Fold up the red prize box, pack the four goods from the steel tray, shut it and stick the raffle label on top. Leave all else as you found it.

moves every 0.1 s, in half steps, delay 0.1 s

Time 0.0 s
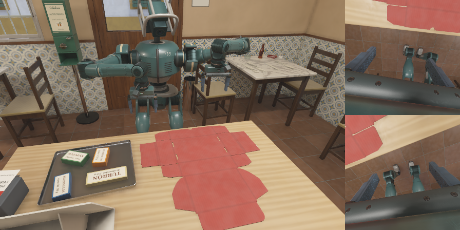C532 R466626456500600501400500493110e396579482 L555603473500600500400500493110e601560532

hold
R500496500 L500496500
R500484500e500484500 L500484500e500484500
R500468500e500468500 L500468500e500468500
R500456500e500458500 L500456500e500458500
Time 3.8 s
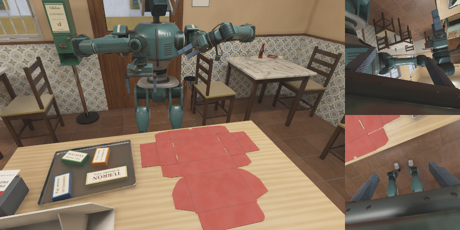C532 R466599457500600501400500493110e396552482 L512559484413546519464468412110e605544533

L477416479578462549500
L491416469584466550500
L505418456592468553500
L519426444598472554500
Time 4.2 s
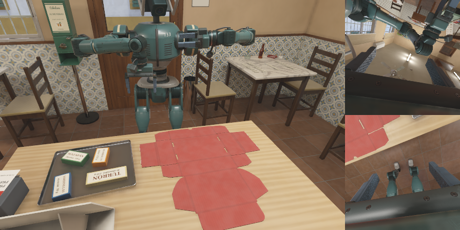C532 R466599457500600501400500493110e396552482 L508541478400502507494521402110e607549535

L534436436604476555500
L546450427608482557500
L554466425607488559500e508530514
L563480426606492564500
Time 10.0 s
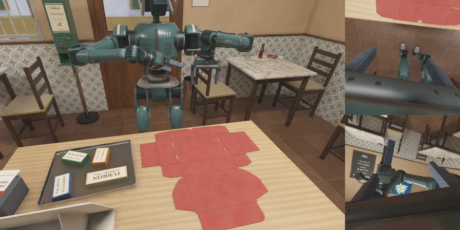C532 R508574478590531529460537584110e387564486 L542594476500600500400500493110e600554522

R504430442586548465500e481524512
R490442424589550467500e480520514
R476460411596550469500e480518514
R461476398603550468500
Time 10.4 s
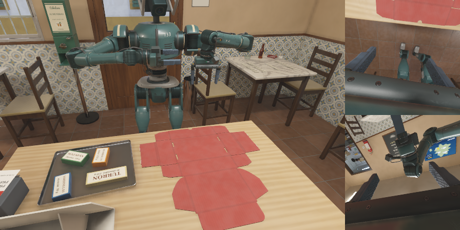C532 R509558466600496500499480598110e383568488 L542594476500600500400500493110e600554522

R448498392607550469500
R433516390613554467500
R422534397613554467500
R413550411612556464500
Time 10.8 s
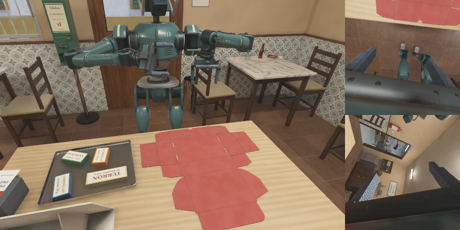C532 R498557443588492454516413547110e378569491 L542594476500600500400500493110e600554521

R406562427610558463500e481482512
R404568450606560463500e478476513
R403570472599562463500e484476511
R405572495595564466500e484476511
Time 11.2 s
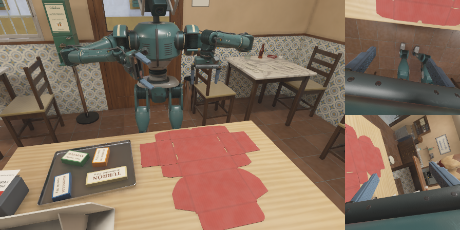C532 R477570427563524426492407463110e374566494 L542594476500600500400500493110e600554521

R410568514587564471500e484476511
R414564530581564474500e483480513
R421556546573562479500e483480513
R427548559569560485500e487482511
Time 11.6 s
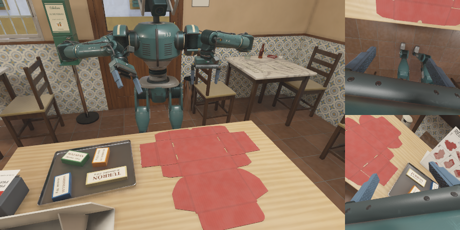C532 R457585429536562431446454430110e369561497 L542594476500600500400500493110e600554522

R434540568564556490500e488484512 Le500500500
R439530571558554493500e491484511
R445520572552550499500e488484512
R453512570546544502500
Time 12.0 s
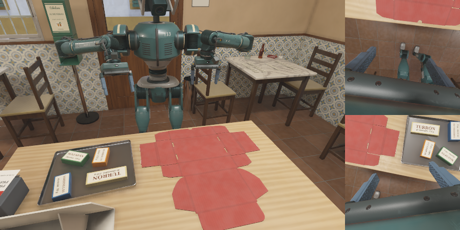C532 R442594444518588456415492448110e366558501 L542594476500600500400500493110e600554522

R459506564540538503500
R464502560536534505500
R468498553532528505500
R475496546525522505500
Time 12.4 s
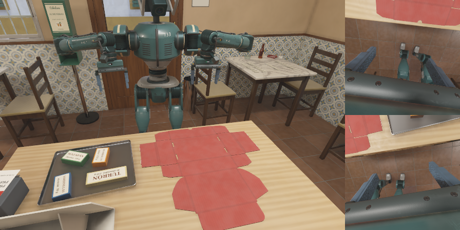C532 R433595459506598483403502476110e364556503 L542594476500600500400500493110e600554521

R481496535519518504500
R486496527514514504500
R490496517511510504500
R494496510
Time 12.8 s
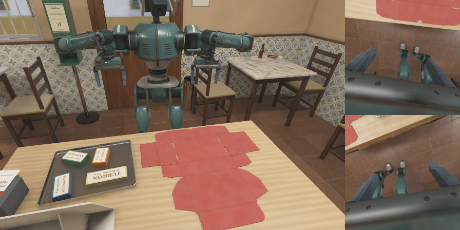C532 R428594467501600497400501491110e363555504 L542594476500600500400500493110e600554521

hold
hold
hold
B501502501
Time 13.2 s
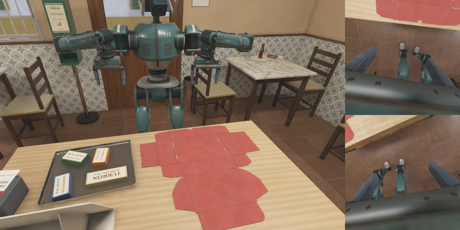C532 R427594468500600500400500493110e363555504 L542594476500600500400500493110e600554521

B504508505
B509515510
B513522514
L503502499 B515528517
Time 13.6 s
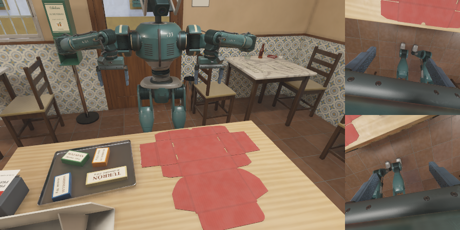C532 R434594465500600500400500491110e367555501 L548594476500600500400500491110e604554522

B517531519
B518533521
B517532520
B516529518
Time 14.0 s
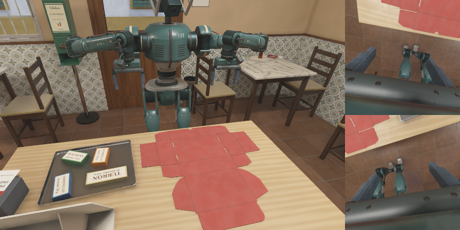C532 R455594456500600500401500485110e385555488 L568594474500600500401500485110e621554523

B513524515
B510518512
B506511508
hold
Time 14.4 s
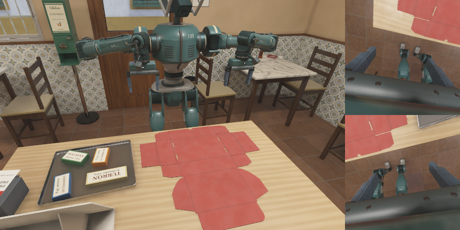C532 R470594451500600500402500480110e401555479 L583594473500600500402500481110e635554525

L497498501
hold
hold
hold
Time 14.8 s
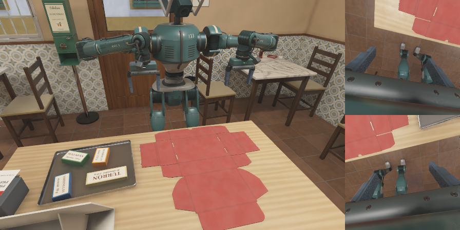C532 R470594451500600500402500480110e402555478 L583594473500600500402500480110e636554525

R505520468496500500460 L507522469496500500460
R507542437492500498460 L514542438492500498460
R511552423492500498460 L518552427492500498460
R510550425489500498460 L518552427489500498460
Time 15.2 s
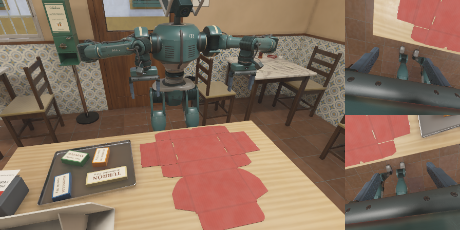C532 R472600442501600496402500480096e404557477 L585600465501600497402500480093e635556523

R510550425489500498460 L517550429488500497460
R510550425489500498460 L517550429490498497460
R510550425489500498460 L516550426490498497460
R510550425489498498460e526514483 L516552426488500497460e480516472
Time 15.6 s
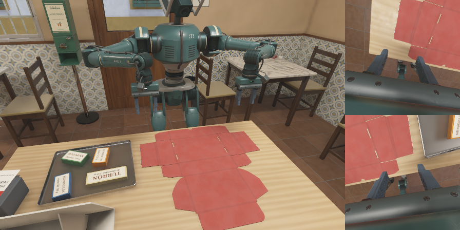C532 R474611426502599489402500480060e409561473 L589611449502599490402500480057e631561517

R510550425489498496460e529514482 L517550429488500497460e480514474
R510548425489500496460 L516548430489500498460
R508550423489500498462 L517550429489500498465
R510548425489500498500 L517550429489500498500
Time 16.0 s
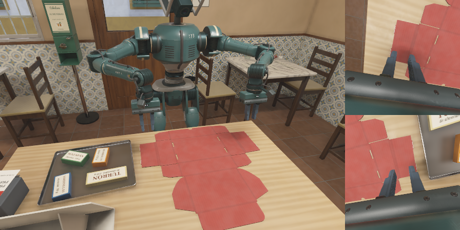C532 R476622409504598482402500480024e416565469 L592622433504598482402500480021e626565510

R510548425489500498500 L517550429488500497500
R509544431489500498500 L515546432489500496500
R506528459492500498500 L509528458
R502510485
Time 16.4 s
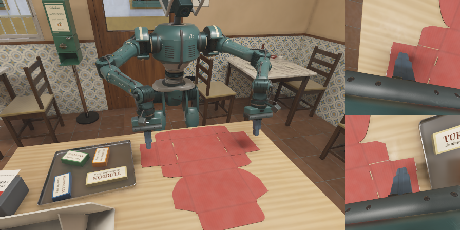C532 R478632394505597476402500480000e426571465 L595632419505597476402500480000e619571503

L501498498497500501500
hold
R501506494 L500506496
R502530473 L505526473
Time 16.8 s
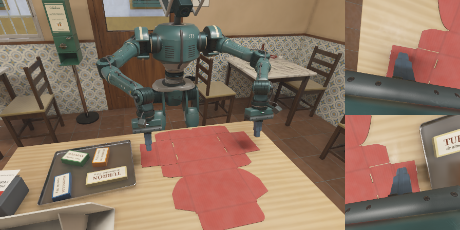C532 R478633394505597475402500480000e427571465 L596633418505597475402500480000e618571502

R504556454 L509548450
R504564458 L508558456
R501558475 L504554477
R501544491 L502542492
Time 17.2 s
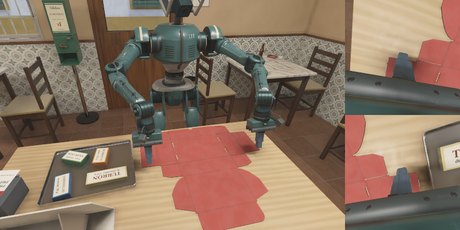C532 R479644386505597475402500480000e436576463 L597643410505597475402500480000e610576497

R500534500 L500530500e491508495
R499526502 L500522500
R499520502e502502501 L502518501
R500516500 L501518503
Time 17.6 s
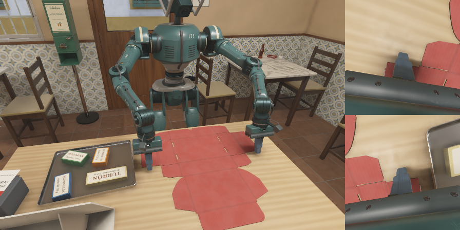C532 R479651386505597475402500479000e440580463 L597649409505597475402500480000e606578495

R501512498 L499514502
R502510501 L500510500
hold
hold
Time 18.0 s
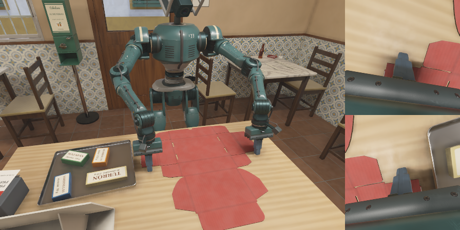C532 R479653385505596474402500480000e441580463 L597651410505596474402500480000e606580496

R500508512 L497506512
R498506522 L495506525
R497506540 L495508544
R495508551 L494508557
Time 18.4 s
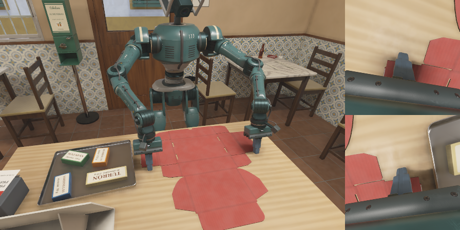C532 R478653388505596474402500480000e438580463 L597651412505596473402500480000e609580497

R493508554 L494508561504498500500
R493508554502498501500 L493508563
R495508555 L493508563504498500500
R495508555504498500500 L495508562e535492535
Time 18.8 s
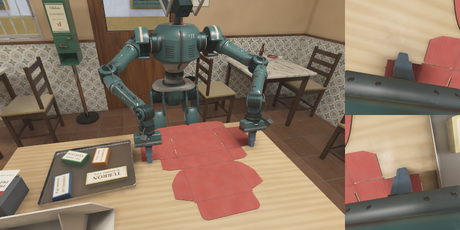C532 R477653398506596473402500479000e427580466 L595651424506596473402500479000e619579505

R495508555 L495508562504498500500
R494508552504498500500e468494514 L494508561
R495510555e471494513 L494508561502498501500
R495510551504498500500 L495508560502498501500
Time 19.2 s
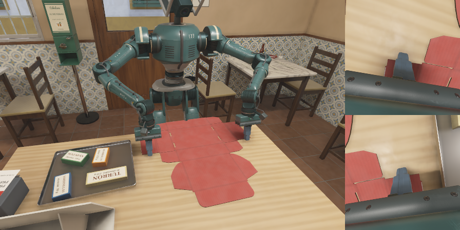C532 R477653408506596473403500477000e419579470 L594651436506596474403500478000e626578513

R497510536 L497508540
L499508518
R498510511 L499508509
hold
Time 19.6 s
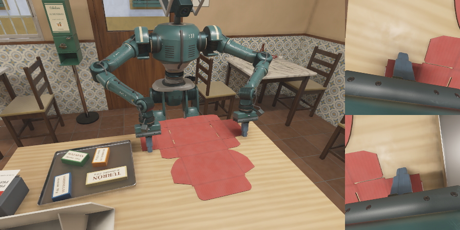C532 R476652413507596473403500477000e415579472 L594651442506596473403500477000e629577518

hold
R499488497 L502488497
R501468494504500500500 L501468487503498502500
R511460516508498491500 L501462475498498511500
R521474555513496482500 L498476476497498521500
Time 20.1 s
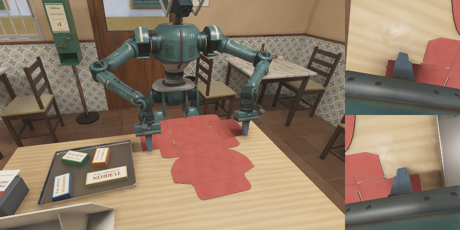C532 R476649412507597475403501477000e416577471 L594648441506596474403499476000e629576517

R527486579516496477500 L498488476494496529500
R532492591518496474500 L497494477492496533500
R533494597521496473500e462500529 L498496476491496534500
R533496597521496473500 L498496476491496534500
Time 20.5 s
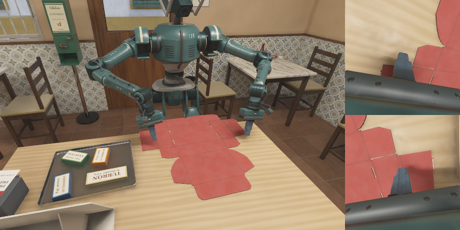C532 R482645428523596486405519475000e408578476 L593645435487595471406479474000e630577519

R533496597519494472500 L498498476493496535500
R535496598519494472500 L498496476493496535500
R534494595519496472500 L496496476491496534500e497518505
R534498595519496472500 L497498477491494534500e495520501
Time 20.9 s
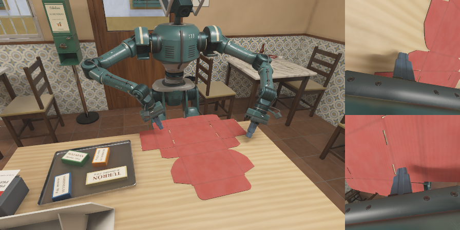C532 R489644450543590501412542476000e401579483 L593644430463586465416453474000e630581521

R535506593517496475500 L498496476491494534500
R537516587515496479500 L497496475491496534500
R530534562510498487500 L496498476490496536500
R523546535 L497498477493496535500
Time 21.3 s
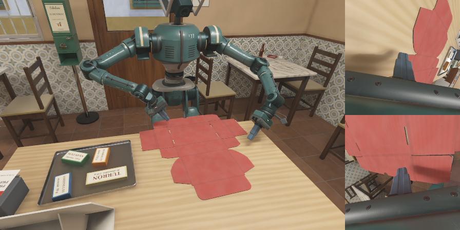C532 R497645470558580513422560481000e397582488 L592643425444571458432431475000e628587521

R513546513 L497498477493496535500
R507536497e511512493 L496498476493496535500
R502534492e511508493 L496498476494496534500
R502532489 L492498474493496531500
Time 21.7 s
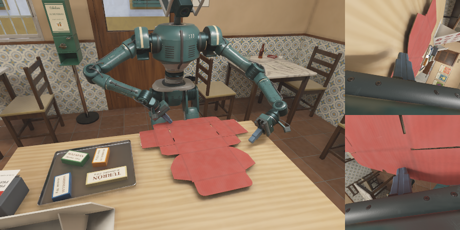C532 R500654474560579515423562482000e400587488 L591642419428551453454414477000e622595518

R500520493 L473500475495498520500
R499508497 L451504473499504506500
L444502469500506500500
L444502469500506500500
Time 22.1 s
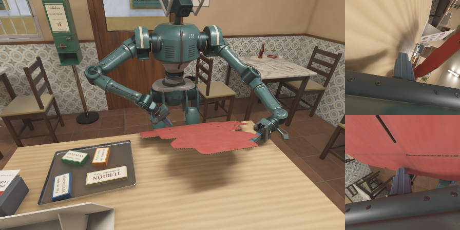C532 R501658473560579515423562482000e401589487 L585642414421537451468407480000e613598510

L443504471500506500500
R501496503 L446504473
R503474502 L468502483501502498500
R505450499 L490500494
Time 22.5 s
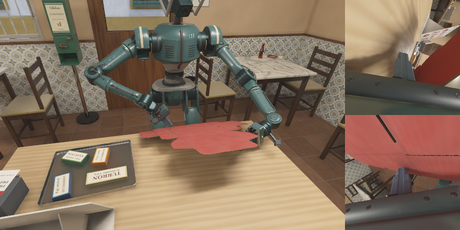C532 R501658473560579515423562482000e401588487 L573642407419537454468407482000e603597502

R513440487495500497500
R521446473489500496500
R531462448482498491500
R541476427476498490500
